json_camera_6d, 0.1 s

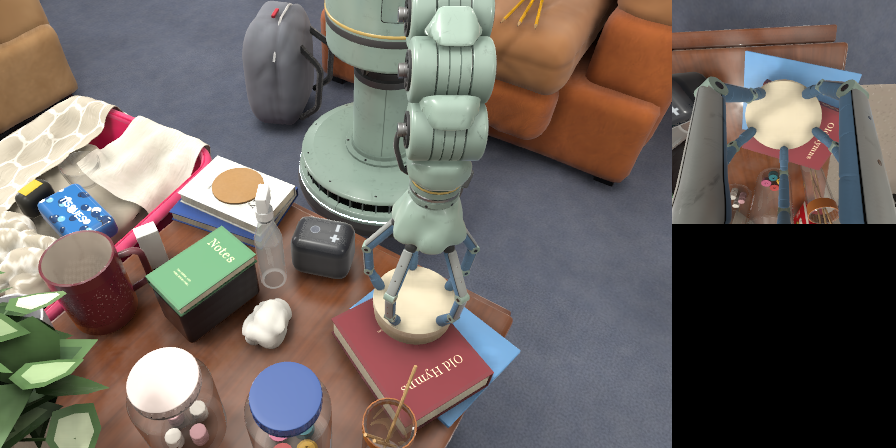R 115 100 777, 0 70 72, -2 72 -70, 93, tips 0 -53 191, 50 -16 191, 31 42 191, -31 42 191, -50 -16 192. Camera 734, 0 -67 -74
{"arm": {"position": [0.115, 0.100, 0.777], "rotation": [1.000, 0.012, -0.013, -0.017, 0.719, -0.695], "gripper": 0.093, "thumb": [0.000, -0.053, 0.191], "index": [0.050, -0.016, 0.191], "middle": [0.031, 0.042, 0.191], "ring": [-0.031, 0.042, 0.191], "little": [-0.050, -0.016, 0.192]}}

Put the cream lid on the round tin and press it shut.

{"arm": {"position": [0.115, 0.101, 0.785], "rotation": [1.000, 0.012, -0.012, -0.018, 0.726, -0.688], "gripper": 0.093, "thumb": [0.000, -0.052, 0.192], "index": [0.050, -0.016, 0.192], "middle": [0.031, 0.043, 0.191], "ring": [-0.031, 0.043, 0.191], "little": [-0.050, -0.016, 0.192]}}
